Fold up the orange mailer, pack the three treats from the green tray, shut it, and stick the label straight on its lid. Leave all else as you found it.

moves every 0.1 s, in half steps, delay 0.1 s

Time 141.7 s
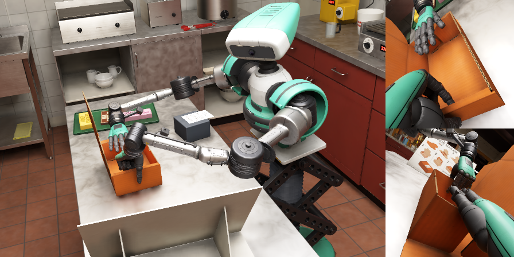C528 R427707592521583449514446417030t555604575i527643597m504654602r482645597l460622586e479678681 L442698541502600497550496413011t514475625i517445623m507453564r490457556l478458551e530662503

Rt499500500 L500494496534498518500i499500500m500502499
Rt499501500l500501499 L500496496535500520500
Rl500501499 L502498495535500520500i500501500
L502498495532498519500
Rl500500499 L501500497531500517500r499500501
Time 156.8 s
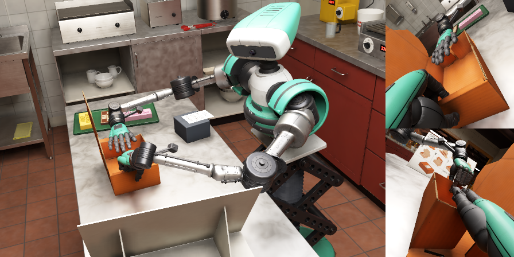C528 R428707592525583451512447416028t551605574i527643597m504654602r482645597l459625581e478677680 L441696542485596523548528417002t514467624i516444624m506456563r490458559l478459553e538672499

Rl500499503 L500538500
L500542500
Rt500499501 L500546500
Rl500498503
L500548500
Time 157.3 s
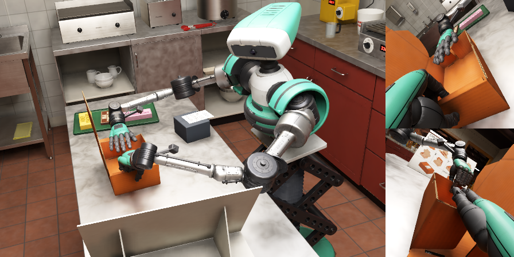C528 R428707593525583451512447416028t550605575i527643597m504654602r482645597l460624584e478677680 L441697542484596524548529417002t514467624i516444624m506455563r490458559l478459553e538672499

Rl500499501
Rl500499501
Rt501500500l500498501
hold
Rt500501499 L500550500
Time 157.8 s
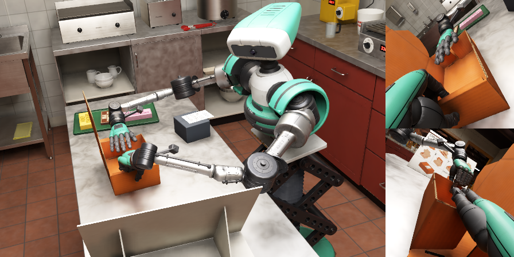C528 R428706593525583451512447416029t551605575i527643597m504654602r482645597l461620589e478677680 L441697542484596524548529417002t514467624i516444624m506455563r490458559l478459553e538673499

R497512499501500493500l500502497
R497514499503500492500t500500499
R497514499502500490500l500503495
R497516499502500490500l499503495
R497518499504500489500l499503495
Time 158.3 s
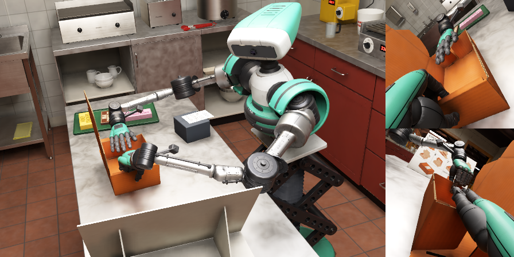C528 R428706593527583451510447416028t551605574i527643597m504654602r482645597l461620589e478677680 L441697542484596524548529417002t514467624i516444624m507454563r490458559l478459553e538673499

R497518499504500489500t501500500l499503494
Rt503499501l498504493
Rt501500501l498504492
Rl498504492
Rt498500500l499504492
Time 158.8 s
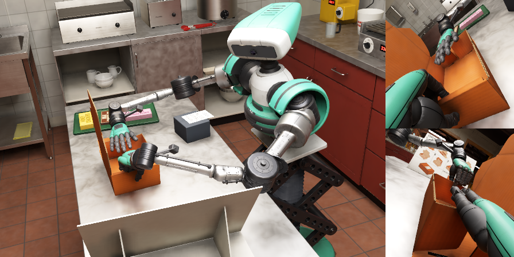C528 R429707593528583452509448415029t553605574i527643597m504654602r482645597l459625583e478677680 L441697542484596524548529417002t514467624i516444624m507454563r490458559l478459553e538673499

Rt498500500l500500498
Rt498500500l500500499
Rl500499501
Rt501500500l500500501
Rl500499502 L499550498t502492498i501505499
Rl500499503 L499552498t502486496i502510497
Rl500499503 L500552496t502483494i502513495m500501502r500499499l500500499
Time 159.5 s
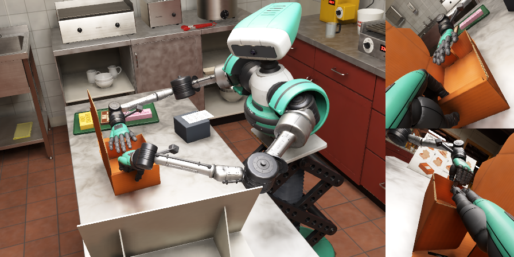C528 R429707593529583452509448415028t551605574i527643597m504654602r482645597l459626579e478677680 L441697541484596524548529417002t514466624i516444625m507454563r490458559l478459553e538673499

Rl500499503 L499552494t502483494i502513494m500501501r500499498
Rl501497504 L499552494t502482494i502514494
Rl501498503 L500552491m500502501r500499498l500499499
Rt500500501l500500501
L500554489
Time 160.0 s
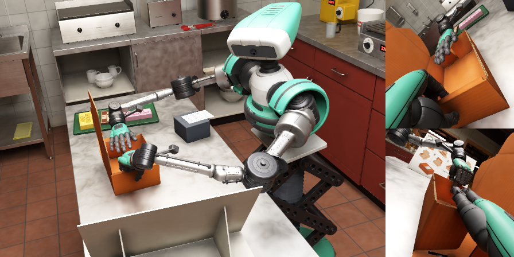C528 R429707593529583452509448415028t551605574i527643597m504654602r482645597l460624584e478677680 L441697541484596523548529417001t514465624i516445624m507453562r490457557l478459552e538673499

Rl500499501
Rt500499500l500499500
hold
Rt501499500l500499501
Rt499501500l499500500
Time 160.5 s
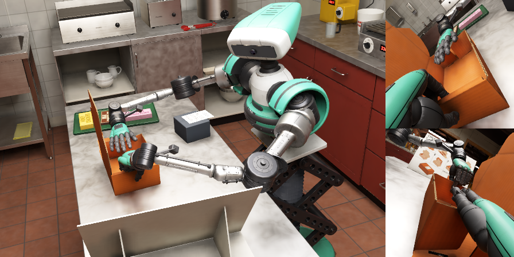C528 R429707593529583452509448415029t551605574i527643597m504654602r482645597l460624583e478677680 L441697541484596523547528417001t514465624i516445624m506453562r490457556l478458551e538673499

Rt499501500
Rt497501500l500499502
Rt499500500
hold
Rt502499500l500498502 Lt502485495i502512495m500502500
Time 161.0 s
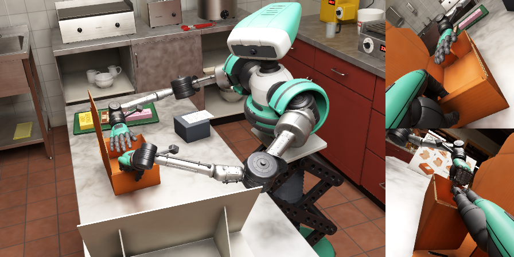C528 R429707593529583452509448415028t549606574i527643597m504654602r482645597l460623585e478677680 L441697541484596523547528417001t514465624i516445624m506453562r490457556l478458551e538673499

Rl500499500 L500554491t502487496i502510496
Rl500499500 L500556491t501489497i501508497
Lt501490497i501506498
Rl500499502 L499558492t502491498
Rl500499501 L499560492t501492498i501505499m500502501
Rl500499502 Lt501492498i501504499
Rl500501499 Lt501493498m500502502r500501501l501501501
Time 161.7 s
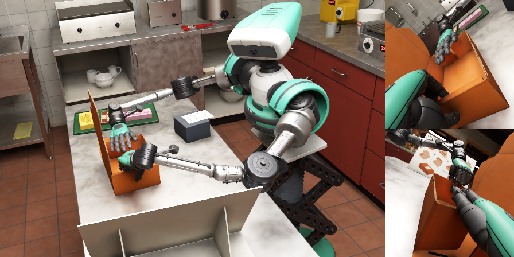C528 R429707593529583452509448415029t551605574i527643597m504654602r482645597l460621587e478677680 L441697541483596523547529417002t515466624i516444625m506453562r490457556l478458551e538673499

hold
Lm500503503
Rl500501499 Lr500500501
Li500504499
Ll500500501
hold
Lm500502504
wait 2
L499548494t501491497i501507497r500501501
Rl499499501 L499536492t502481494i503516493m500503504
L500524491t504472488i505526487m500503503
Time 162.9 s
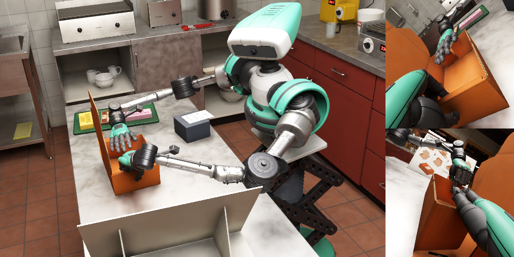C528 R429707593529583452509448415029t551605574i527643597m504654602r482645597l460623584e478677680 L442697541483596523548529417002t515465624i516444625m507453563r490458558l478459553e538673499

L500514491t504469486i505529485m500502501r500499498l501500499
Rl500499501 L499512492i505529484
Lm500501499l500499498
Li505528485r500499498
Lt505470486
hold
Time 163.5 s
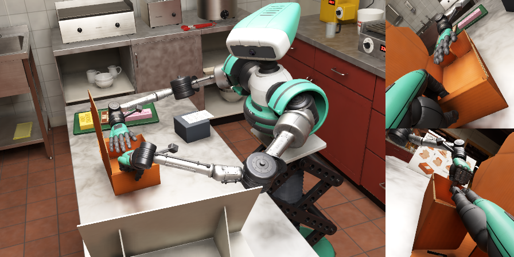C528 R428707593528583452509448415029t552605574i527643597m504654602r482645597l460622586e478677680 L442696541486596523548527416000t514463624i517445625m506454564r490457556l478458551e538672499

hold
L500516491
L500522491t505471487i505526486m500501499
Rl500501499 L500526491
L500532491t505472487i505525487
L500538491
L500542491t504473488
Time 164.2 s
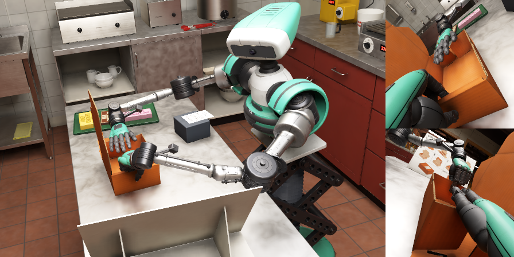C528 R428707593528583452509448415029t552605574i527643597m504654602r482645597l460623585e478677680 L442697541485596523548527416000t514463624i516445625m506453563r490457556l478458551e538673499

L500546491
L500548491
Rl500499501 L500550491
hold
L500552491
Lt504474488
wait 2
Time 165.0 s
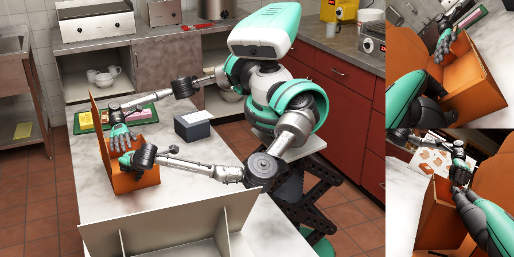C528 R429707593529583452509448415029t551605574i527643597m504654602r482645597l460623585e478677680 L442697541484596523548528417000t514463624i516445625m506452563r490457556l478458551e538673499

L499532492498498496500t505471486i506528485
L499516492t503477491i504522490m500502500
L499512492499498498500t501492497i501508497m500501500
L499512492t500501500i499500500m500499500
Lt500502500i499499500
